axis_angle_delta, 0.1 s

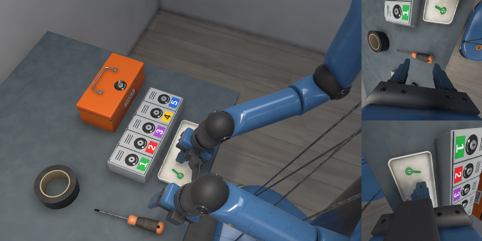R 409 -23 36, 40 3 -92, 91 -9 40, 1. L 398 175 133, 42 -6 -90, -90 7 -43, 60. Camera 303 460 992, 13 -53 -84, -96 -27 3

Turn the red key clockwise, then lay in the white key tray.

right position: 0.0 0.0 0.0; gripper: 2.0
left position: 0.0 0.0 0.0
